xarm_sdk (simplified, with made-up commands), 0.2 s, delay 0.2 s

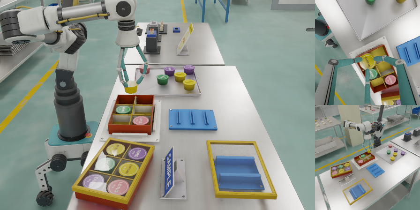R 348 -539 112, 1 0 -100, 41 -91 0, 41, tips 0 -26 199, 25 14 199, -23 13 199. Base. Camera 317 -1564 598, 11 86 -50, 99 -13 -1
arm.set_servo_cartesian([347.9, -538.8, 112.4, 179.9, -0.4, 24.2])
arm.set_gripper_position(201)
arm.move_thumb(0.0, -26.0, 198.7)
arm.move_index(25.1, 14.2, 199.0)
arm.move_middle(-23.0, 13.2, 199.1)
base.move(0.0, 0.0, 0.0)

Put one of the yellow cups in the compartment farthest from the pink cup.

arm.set_servo_cartesian([327.3, -552.8, 71.6, 180.0, 0.3, 27.8])
arm.set_gripper_position(129)
arm.move_thumb(0.0, -17.2, 196.4)
arm.move_index(11.4, 6.5, 195.1)
arm.move_middle(-10.0, 5.7, 195.2)
